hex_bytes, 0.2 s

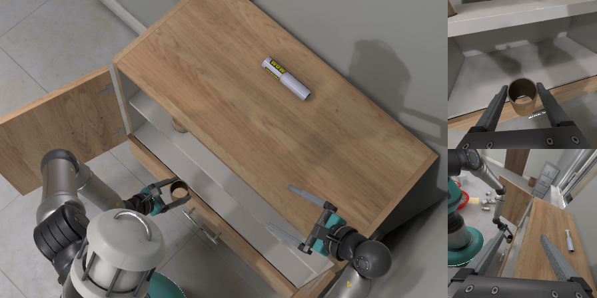R 191 1171 300, -63 54 56, 51 -26 82, 80. L -37 1732 500, 70 54 47, 56 0 -83, 62. Camera 2166, 5 94 34, 100 -6 0

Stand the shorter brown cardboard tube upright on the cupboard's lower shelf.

7CC7ED8248008008000007CB7FA82B8008008003C4
